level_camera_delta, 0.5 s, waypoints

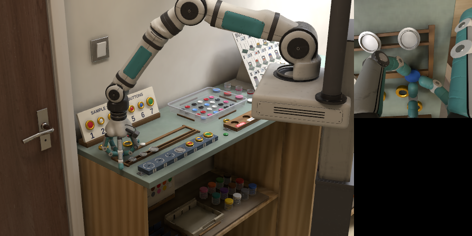R -216 945 1830, 0 100 0, -98 0 20, 22, tips 0 -20 132, 106 -35 135, 11 15 132, -11 16 132, -107 -34 135. Base. Camera 955, 0 40 92, 100 1 0

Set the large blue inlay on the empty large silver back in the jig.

R531468502500497500485t500503498i492503505m499498499r501497498l507502505 B500500500
